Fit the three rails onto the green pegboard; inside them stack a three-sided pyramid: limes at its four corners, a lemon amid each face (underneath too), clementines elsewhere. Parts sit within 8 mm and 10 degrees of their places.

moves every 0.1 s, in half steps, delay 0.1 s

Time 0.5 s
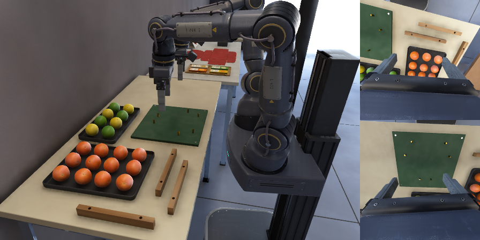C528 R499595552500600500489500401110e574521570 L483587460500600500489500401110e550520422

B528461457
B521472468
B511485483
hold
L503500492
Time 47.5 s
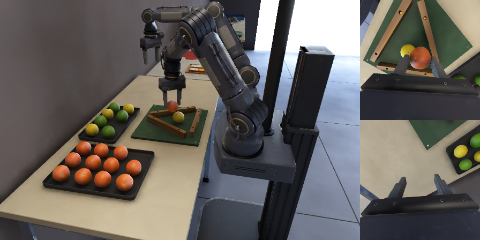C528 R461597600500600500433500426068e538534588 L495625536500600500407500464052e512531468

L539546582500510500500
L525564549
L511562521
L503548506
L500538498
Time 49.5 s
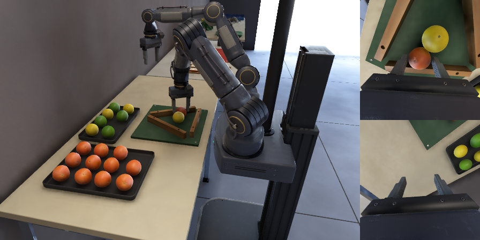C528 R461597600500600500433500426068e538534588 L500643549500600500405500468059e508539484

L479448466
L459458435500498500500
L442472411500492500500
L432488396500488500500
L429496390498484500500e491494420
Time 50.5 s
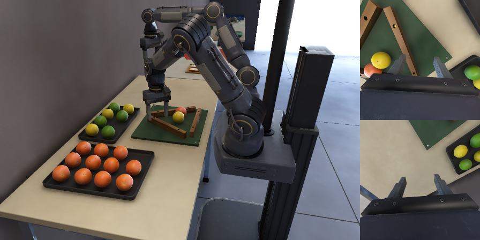C528 R461597600500600500433500426068e538534588 L471633506500600500413500451067e509532449

L427498393500482500500
L427498393500482502500
L429498392500484502500
L432502396500486500500
L439514405498490500500
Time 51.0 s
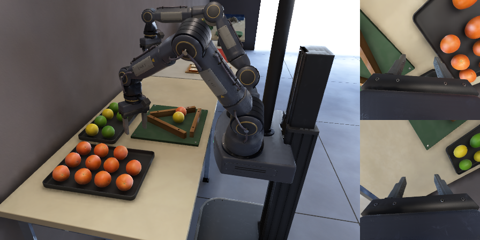C528 R461597600500600500433500426068e538534588 L452632478500600501422500438067e508535438

L450526424
L470534456
L489534481
L499522494
hold
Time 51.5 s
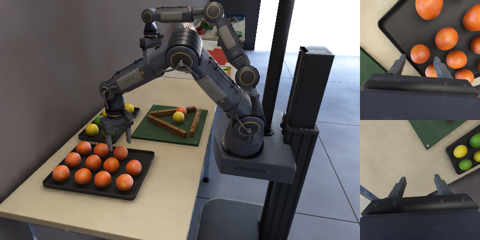C528 R461597599500600500433500426068e538534588 L442640464500600500424500435067e503540436

L502500502500498500500
L502498502
hold
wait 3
L502498502
hold
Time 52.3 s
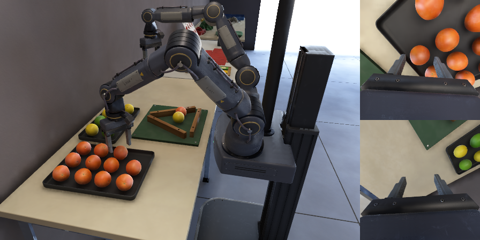C528 R461597599500600500433500426068e538534588 L442640464500600500424500435067e503540436

hold
hold
L502510500
L500522500502502502500
L500524500
L502518500
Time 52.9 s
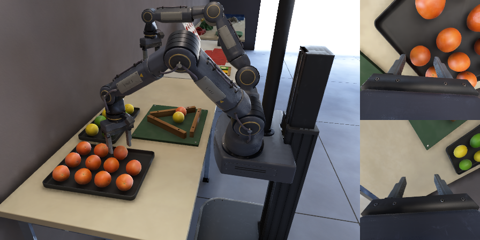C528 R461597599500600500433500426068e538534588 L442644464500600500424500435067e501541436

L504512499
hold
hold
L502498500500500500483
hold
hold
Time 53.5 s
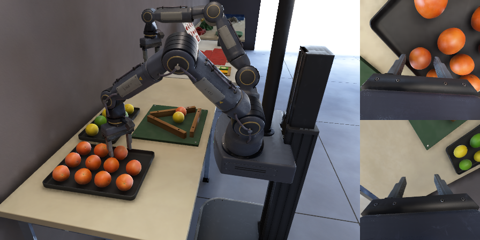C528 R461597599500600500433500426068e538534588 L442646464500600501424500435067e501542436

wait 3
L502498500500500500496
hold
hold
L504476503
L509454509
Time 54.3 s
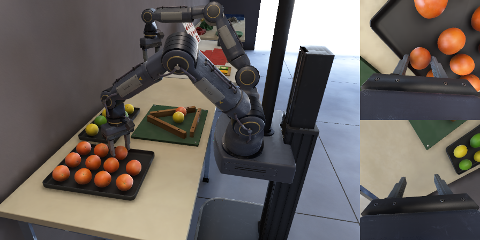C528 R461597599500600500433500426068e538534588 L442646464500600501424500435052e501541436

L533446534500496500500
L556452559500494500500
L575464581498486500500
L585474594498478500500
L590482597500472500500
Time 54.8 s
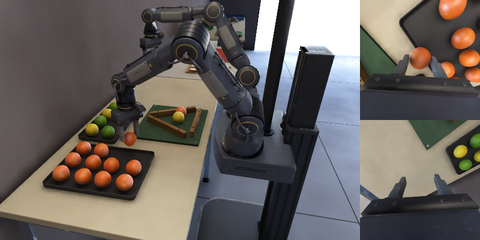C528 R461597599500600500433500426068e538534588 L455634478500600500429500430053e510532441

L592482599502470500500
L592482597502470500500
L594482598500468500500e515484540
L592484597500468498500e512488545
L590484597500468498500
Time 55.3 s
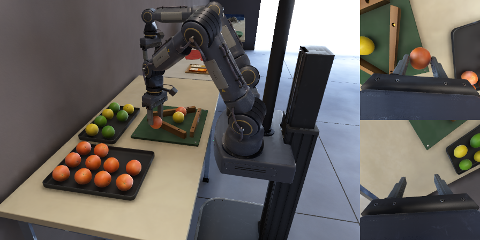C528 R461597600500600500433500426068e538534588 L479630504499600500451499413053e516527452

L590484597500468500500
L590484597502470500500
L592494597502474500500
L587508591502478500500
L571536575500486500500
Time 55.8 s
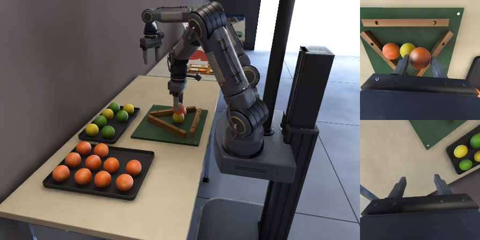C528 R461597600500600500433500426068e538534588 L502627530499600500475499403053e522525470

L549556552
L526560525502498500500
L509550505
L499538496
L499528496500500500507
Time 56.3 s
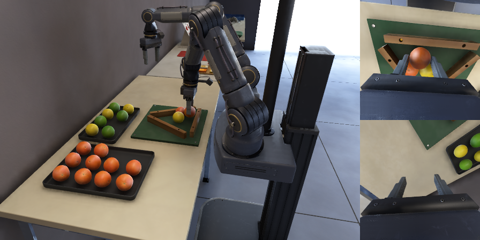C528 R461597600500600500433500426068e538534588 L511642540500600500480500402053e520530483

L500516498
hold
hold
hold
hold
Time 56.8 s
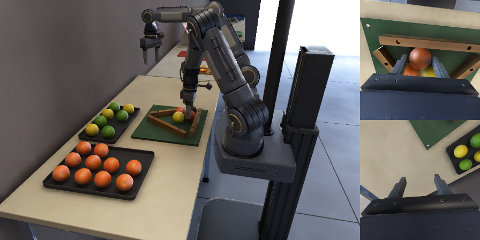C528 R461597600500600500433500426068e538534588 L511644540499600500480499402060e519531484

hold
hold
L501500496
hold
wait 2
L500478498
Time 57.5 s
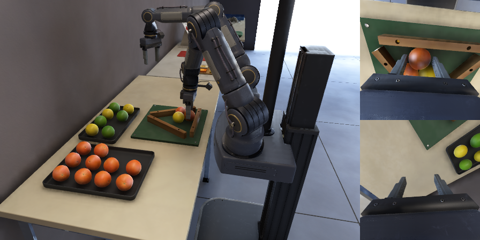C528 R461597600500600500433500426068e538534588 L511644539500600499480499402060e519531484

L495456493502500500508
L472450473
L447458453500502500500
L423472434500506500500
L409486421500510500500
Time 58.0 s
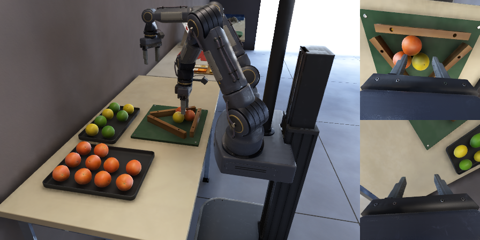C528 R461597600500600500433500426068e538534588 L500634531499600500478500402068e519527471

L402496416500514500500
L402498416498516500500
L402498416498516500500
L402496418500516500500
L402498418500516500500e469522452
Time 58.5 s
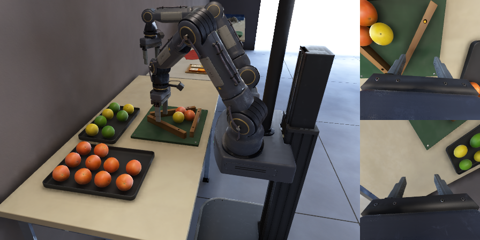C528 R461597600500600500433500426068e538534588 L474633509500600500465500406068e512530457

L403498420500516500500
L404498418500516500500
L404498418500516502500
L402498418500516502500
L402498418498516502500
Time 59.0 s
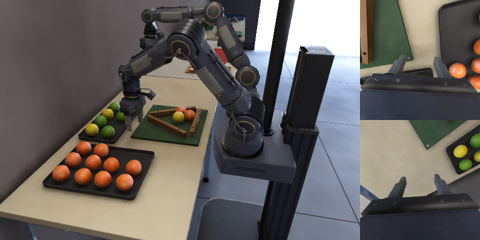C528 R461597600500600500433500426068e539534588 L445633486501600501450501413068e503537447

L405500420498514500500
L407504422500512500500
L418514432500508502500
L432524442
L461534467
